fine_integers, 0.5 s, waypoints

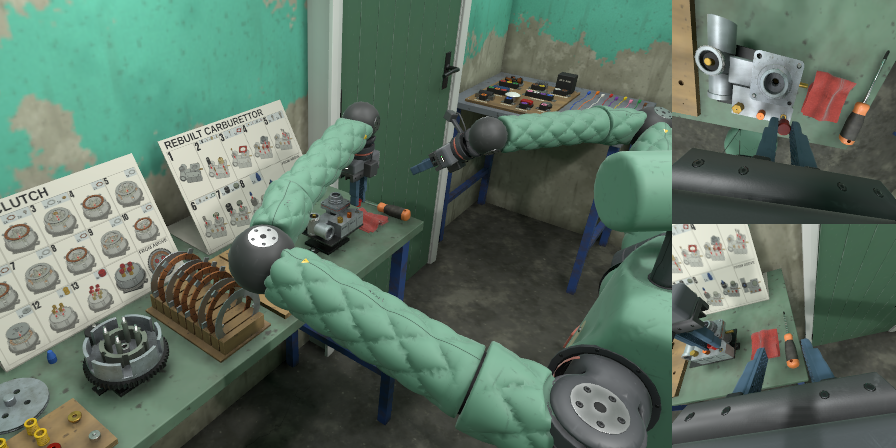R 665 -342 1016, 79 -1 -62, -1 -100 0, 48. L 749 -177 960, 0 0 -100, 0 -100 0, 17. Base. Camera 49 835 1626, 52 -68 -52, -79 -61 2
66540,-34238,101648,28223,-171,13772,4792,74874,-17736,95961,-31415,60,50,1713,0,0,0

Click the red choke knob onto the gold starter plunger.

66588,-34144,101643,28225,-168,13765,4792,74839,-17719,94647,-31425,64,40,0,2,4,9
